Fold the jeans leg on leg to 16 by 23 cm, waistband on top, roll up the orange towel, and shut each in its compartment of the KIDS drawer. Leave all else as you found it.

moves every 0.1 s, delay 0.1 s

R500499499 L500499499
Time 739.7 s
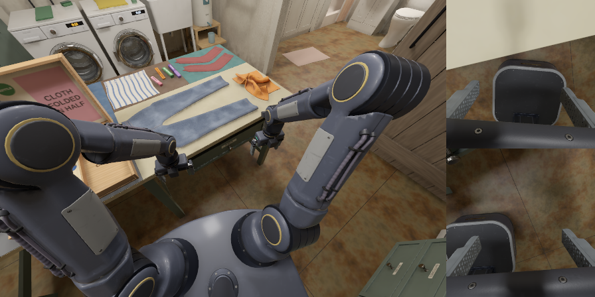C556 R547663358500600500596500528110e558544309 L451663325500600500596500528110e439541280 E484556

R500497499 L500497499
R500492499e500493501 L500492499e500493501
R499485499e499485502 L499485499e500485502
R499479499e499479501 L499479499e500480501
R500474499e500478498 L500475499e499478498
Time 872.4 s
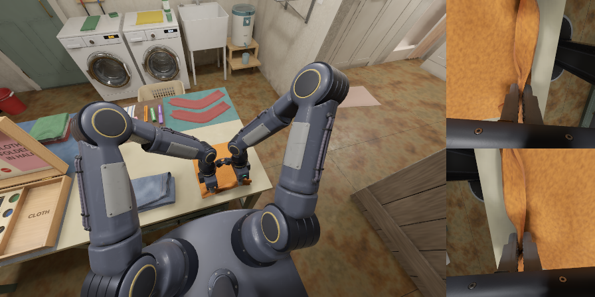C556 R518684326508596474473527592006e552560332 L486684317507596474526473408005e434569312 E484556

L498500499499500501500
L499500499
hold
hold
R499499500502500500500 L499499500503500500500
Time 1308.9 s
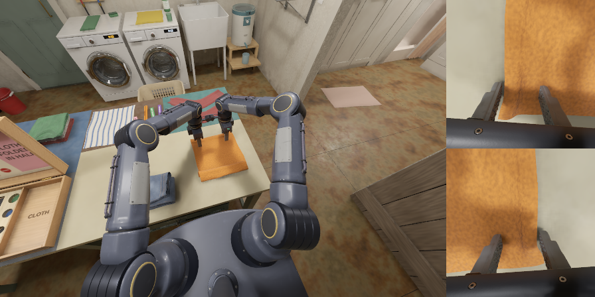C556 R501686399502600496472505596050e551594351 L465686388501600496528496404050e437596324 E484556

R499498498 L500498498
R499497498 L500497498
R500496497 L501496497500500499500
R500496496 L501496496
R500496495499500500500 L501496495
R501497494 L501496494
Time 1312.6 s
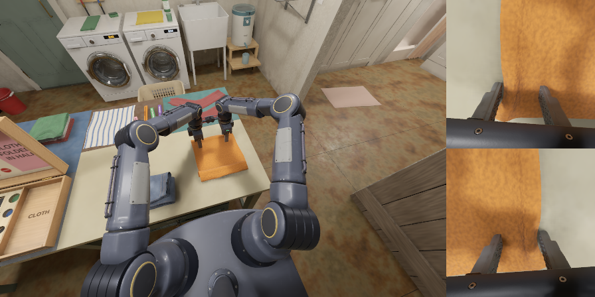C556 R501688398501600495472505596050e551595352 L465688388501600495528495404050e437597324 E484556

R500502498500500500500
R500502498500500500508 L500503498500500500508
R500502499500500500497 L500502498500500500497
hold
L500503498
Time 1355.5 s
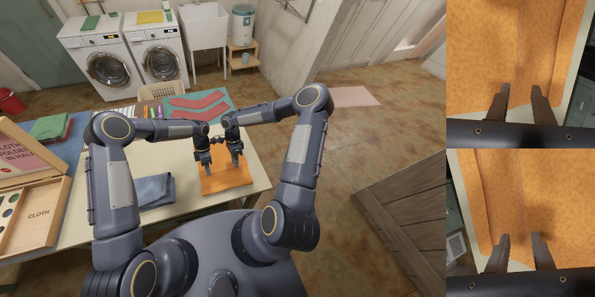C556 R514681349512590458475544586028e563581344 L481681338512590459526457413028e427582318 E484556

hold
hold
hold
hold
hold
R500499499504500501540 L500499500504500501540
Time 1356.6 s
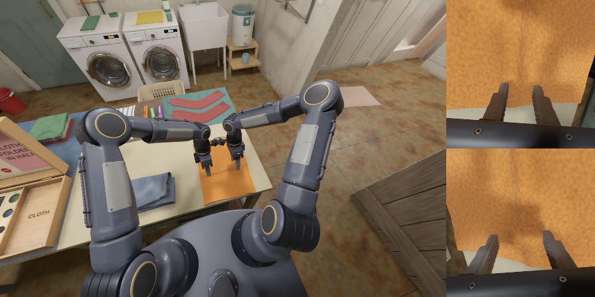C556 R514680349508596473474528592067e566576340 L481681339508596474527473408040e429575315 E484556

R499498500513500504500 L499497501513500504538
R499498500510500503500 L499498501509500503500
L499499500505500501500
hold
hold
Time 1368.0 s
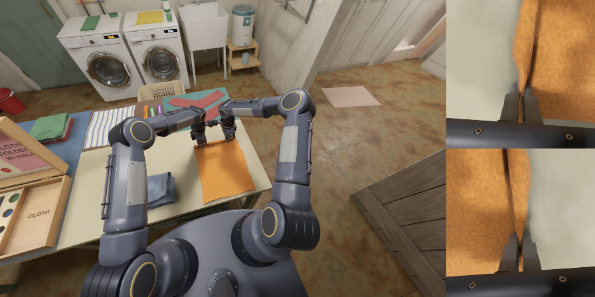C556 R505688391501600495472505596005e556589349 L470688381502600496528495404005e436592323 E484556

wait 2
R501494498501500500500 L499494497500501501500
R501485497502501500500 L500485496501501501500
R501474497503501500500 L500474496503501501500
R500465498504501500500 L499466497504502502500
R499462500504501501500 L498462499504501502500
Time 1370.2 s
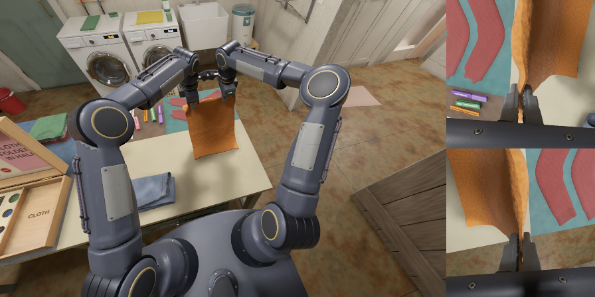C556 R499624405493597524473475593004e557562333 L465625395493597524526526407005e438564308 E484556

R494464515507500501500 L494465515506500502500
R494466515506500501500e491501503 L494466515506500502500
R494466515506500502500e491502504 L495466515507500502500
R495468515506500502500e489502503 L495468515506500502500
R495473512506500501500 L495473513505500501500
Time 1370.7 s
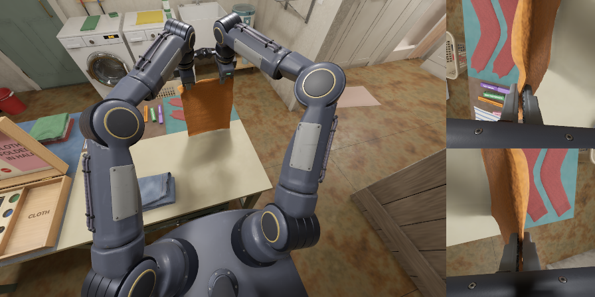C556 R497606413490593535474464589004e553561333 L462606403489593535525537410005e443565309 E484556

R496480509505500501500 L496480509504500501500
R497488504 L498489504
hold
R500499499
hold
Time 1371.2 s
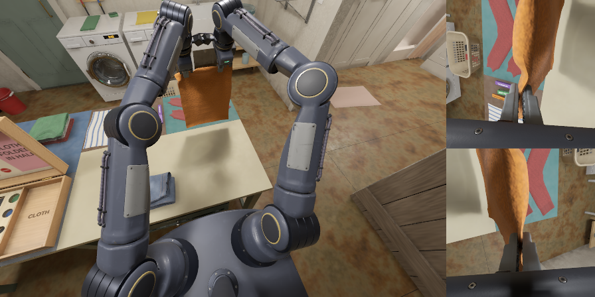C556 R495597418488591540474458587004e549561333 L461598408488591540524542412005e450570313 E484556

hold
hold
hold
hold
hold
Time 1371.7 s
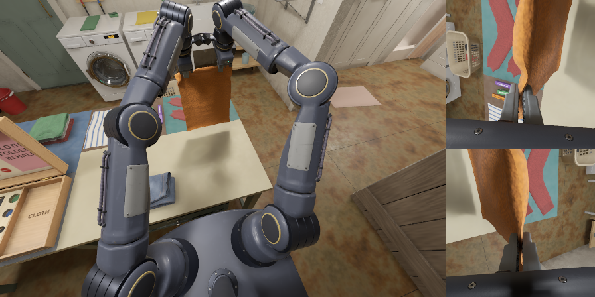C556 R495597418488591540474458587004e549561333 L461598408488591540525542412005e450570313 E484556

L499499497
hold
hold
L499500497
hold
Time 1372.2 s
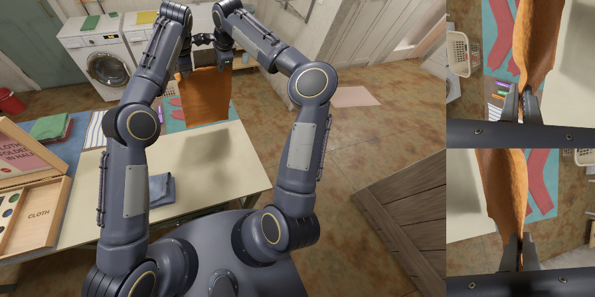C556 R495597418488591540474458587004e549561333 L461597408488591540525542412005e449570312 E484556

hold
hold
hold
hold
hold
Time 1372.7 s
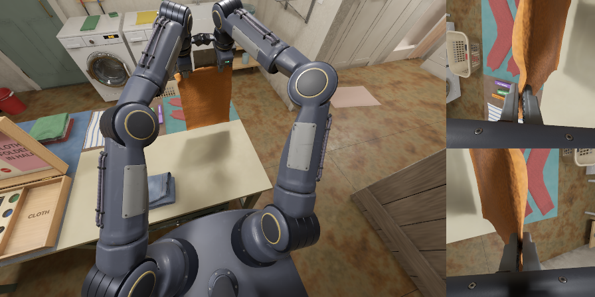C556 R495598418488591540474458587004e549561333 L461598408488591540525542412005e449569312 E484556

hold
hold
hold
hold
hold
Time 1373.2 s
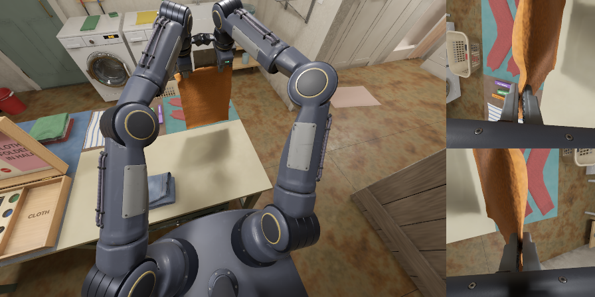C556 R495598418488591540474458587004e549561333 L461598408488591540525542412005e449569312 E484556

hold
hold
hold
hold
hold
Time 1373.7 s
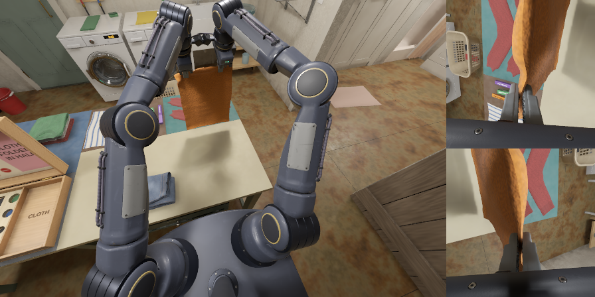C556 R495598418488591540474458587004e549561333 L461598408488591540525542412005e449569312 E484556

hold
R498506504 L497506503
R496514508500500500500 L496514507500499499500
R496523508499500500500 L496523507499499499500
R499527503498500499500 L498527502499499499500
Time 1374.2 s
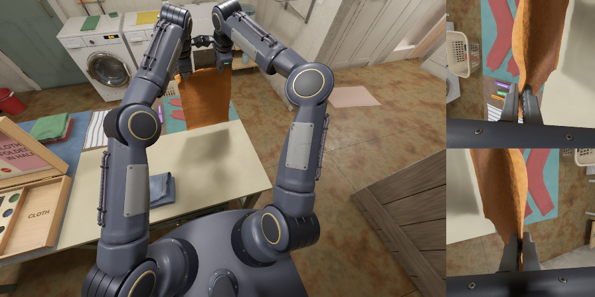C556 R494601420488591540474458587004e548563335 L460601410488591539525541412005e449572314 E484556

R503528490496500499500 L501528490497500499500
R506527478495500499500 L504527478495500498500
R507523472496500499500 L507524472496500498500
R508522471497500499500 L508522470497500498500e481484487
R508521470497500499500 L508521469497500499500e483486487
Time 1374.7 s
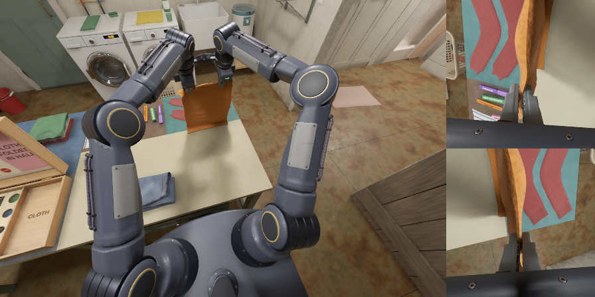C556 R496615414490594534474465590004e553563334 L461615404490593534527536410005e441566309 E484556

R508519470e516494491 L508519469
R508519469498500499500 L508519469498500499500
R508519470498500499500 L508520470497500499500
R507520472498500499500 L507521472
R508522472498500500500 L508522472498500500500
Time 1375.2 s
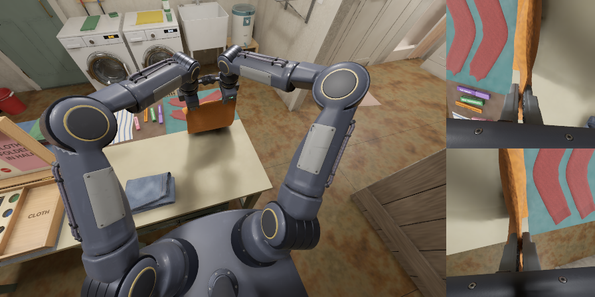C556 R500626399491595531473468591004e562558327 L466626388492595530527532409005e434558302 E484556

R507522472498500500500 L508522472498500499500
R508523472498500499500 L507523472498500499500
R507523474498500499500 L506523474
R507523474498500499500 L507524473498500500500
R507523473498500500500 L508523473498500500500
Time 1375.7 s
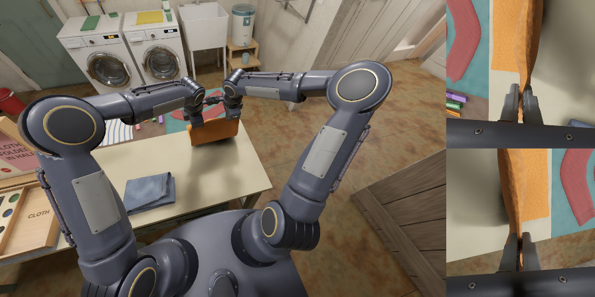C556 R505639385492596528473471592004e566555322 L470639374492596528527529408005e433554298 E484556

R507523473498500500500 L507523474498500499500
R507523474498500499500e505502500 L507524474498500499500
R507524474498500499500e504502501 L507524473498500499500
R507524473497500499500 L508524473498500500500
R507523473497500499500 L507522473497500499500
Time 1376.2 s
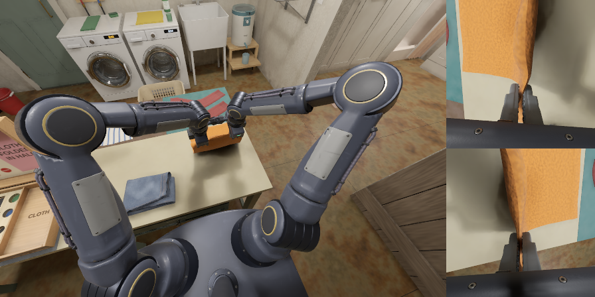C556 R509652371493597525473474593004e568554320 L474653361493597524528525407005e434553297 E484556

R507523472497500499500 L507523472497500499500
R507522473497500499500 L507523473497500499500
R507523473496500499500 L508523473497500499500
R507523473496500499500 L507522474497500499500
R508523473496500499500 L507523473496500499500
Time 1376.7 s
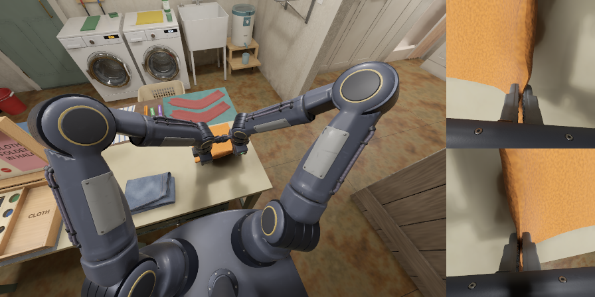C556 R513665357494598519473480594004e568554321 L478665347495598519528520406005e439553298 E484556

R507523472496500499500 L507524472496500499500
R507524472495500498500 L507524473496500498500
R508525472494500498500 L508525472494500498500
R508525471491500497500e499517518 L508525471491500497500
R507524473488500496500 L508524473489500497500
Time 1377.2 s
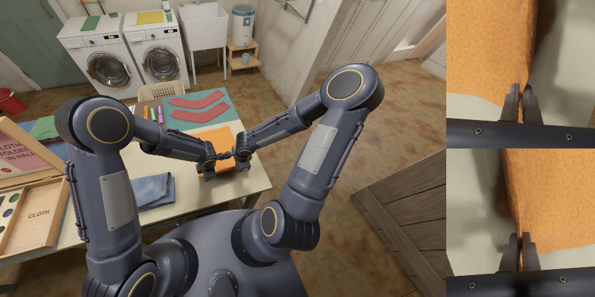C556 R517678343497599511473488595004e566558326 L482678333497599511528512405005e445557302 E484556

R505519482489500496500 L504518482489500497500
R502511493491500498500 L501511492491500497500
R500504497495500499500 L500505498495500498500
L500501499
hold
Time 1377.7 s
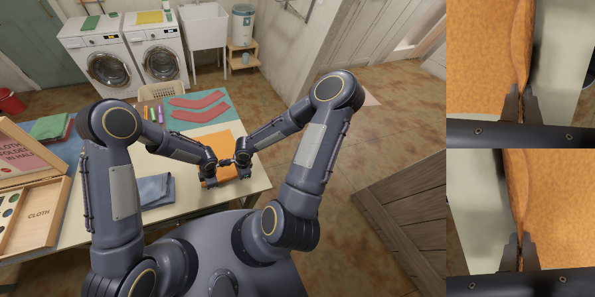C556 R519686335501600495472505596004e566566333 L485687325502600495528495404005e441565309 E484556

hold
hold
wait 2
L500499500
hold
hold
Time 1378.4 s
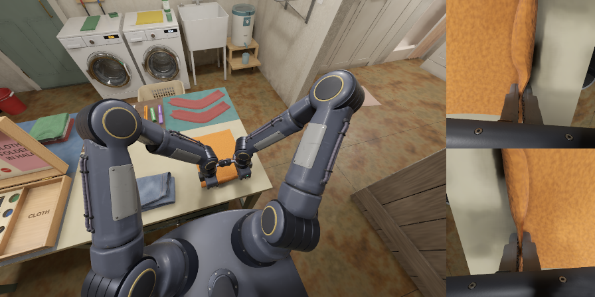C556 R519686335501600495472505596004e566566333 L485687326502600495528495404005e441565309 E484556

hold
R499500499500500500517 L499500499500500500516
hold
hold
hold
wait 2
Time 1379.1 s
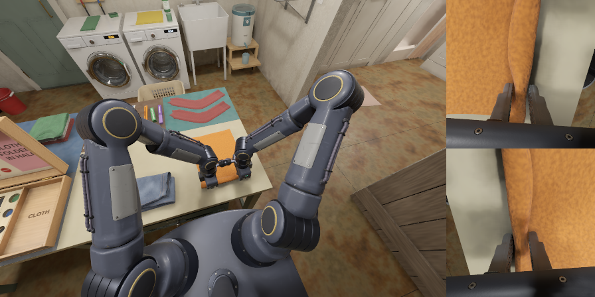C556 R519687335501600495472505596021e566566333 L485687326502600495528495404021e441565309 E484556

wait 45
R499499500 L499499500
R499499501 L498499501
R499499502 L498499502
R499500503 L498499502
R498500502 L498499501
R499499501499500499500 L498499500
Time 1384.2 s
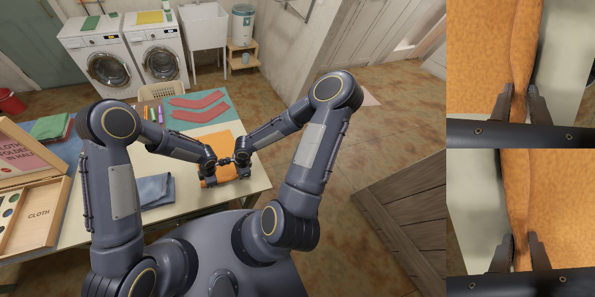C556 R519687337501600495472505596021e566566333 L484687327502600495528495404021e440565309 E484556

hold
R499499499500500500500
hold
hold
hold
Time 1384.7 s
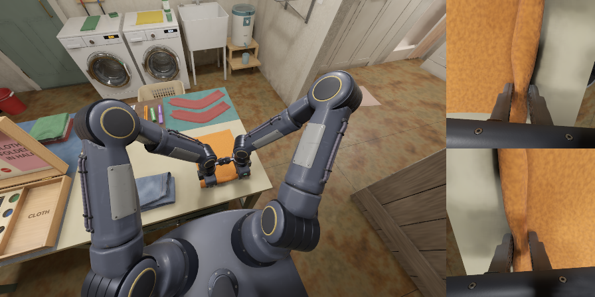C556 R518686337502600494472506596021e566567334 L484686327502600495528495404021e440565309 E484556

R499499501501500500515 L499499501501500500515
R499499502503500501500 L499499502502501501500
R498498504504500501500 L499498503503501501500
R498497504504499501500 L498497504503500501500
R498496504 L497496505
R499496503501500501500 L498496504501500500500
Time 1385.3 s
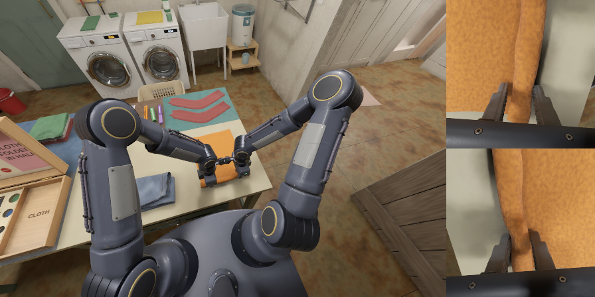C556 R518686339500600499472501596034e565565333 L483686329500600499528499404036e441564309 E484556

R499496504 L499496504501500500500
R498496504 L498496504
R498497504 L498497504
R498498505 L498498504
R498498505 L498499504
